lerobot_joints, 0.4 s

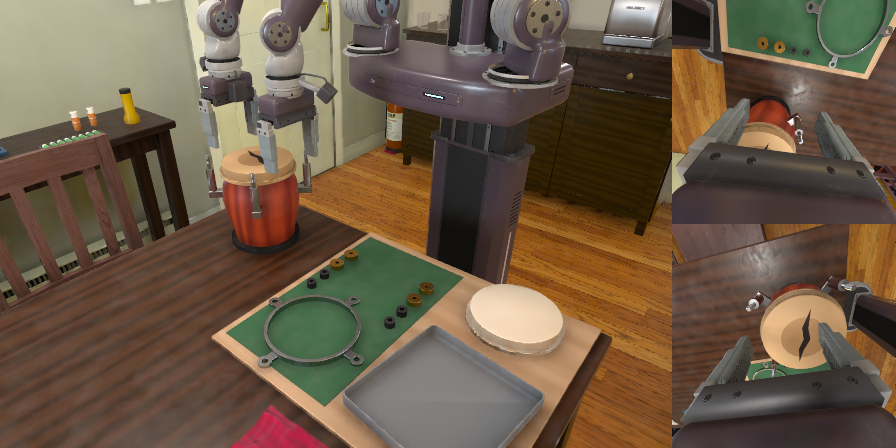R joints 7 20 33 99 1 28 -104, 423 -233 250, 1 1 -100, -99 -10 -2, 92. L joints -36 30 30 84 -1 37 -48, 403 -58 245, 0 1 -100, 99 10 0, 92. Torso joints 814. Base. Camera 893 632 597, -56 -65 -51, -75 66 -3
{"right_j1.pos": 7.1, "right_j2.pos": 19.7, "right_j3.pos": 32.8, "right_j4.pos": 99.0, "right_j5.pos": 1.1, "right_j6.pos": 27.7, "right_j7.pos": -103.8, "right_grip.pos": 98, "left_j1.pos": -35.9, "left_j2.pos": 29.8, "left_j3.pos": 29.9, "left_j4.pos": 83.7, "left_j5.pos": -0.5, "left_j6.pos": 37.1, "left_j7.pos": -47.8, "left_grip.pos": 98, "t1.pos": 814.0, "forward.pos": 0.0, "left.pos": 0.0, "turn_left.pos": 0.0}

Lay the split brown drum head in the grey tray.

{"right_j1.pos": 15.1, "right_j2.pos": 19.7, "right_j3.pos": 34.7, "right_j4.pos": 100.7, "right_j5.pos": -0.3, "right_j6.pos": 24.2, "right_j7.pos": -111.3, "right_grip.pos": 98, "left_j1.pos": -44.1, "left_j2.pos": 35.4, "left_j3.pos": 27.9, "left_j4.pos": 77.7, "left_j5.pos": 0.0, "left_j6.pos": 39.1, "left_j7.pos": -39.5, "left_grip.pos": 98, "t1.pos": 814.0, "forward.pos": 0.0, "left.pos": -0.1, "turn_left.pos": 0.0}
